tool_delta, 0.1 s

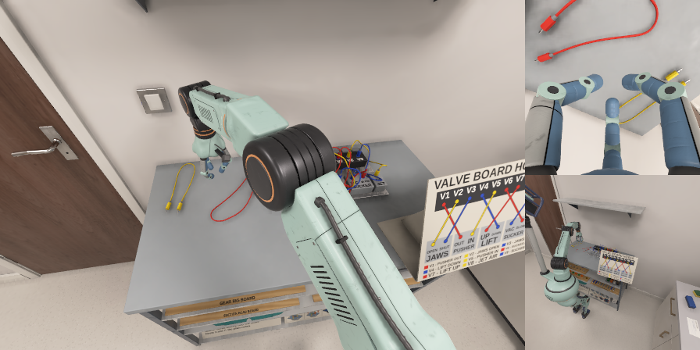R -157 532 513, 0 100 0, -98 0 -20, 27, tips 0 -21 147, 19 11 146, -19 11 146. Base. Camera 1523, 0 74 68, 100 0 0

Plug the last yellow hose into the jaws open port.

R510550509500500508501t500500500i501500500m499500500 B500500500
